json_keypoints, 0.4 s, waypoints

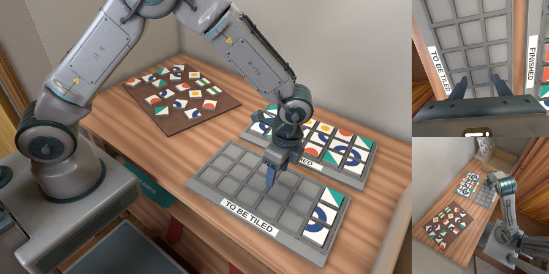R 409 -402 893, 0 0 -100, 100 -2 0, 60. Base. Camera -76 -561 1456, 57 47 -67, 64 -77 0
{"arm": {"points": [409.2, -401.9, 1012.7, 368.6, -401.6, 892.9, 448.6, -403.0, 892.5]}, "base": [0.0, 0.0, 0.000]}

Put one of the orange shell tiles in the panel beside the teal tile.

{"arm": {"points": [466.3, -260.0, 1014.7, 425.7, -256.6, 895.0, 505.4, -263.8, 894.5]}}
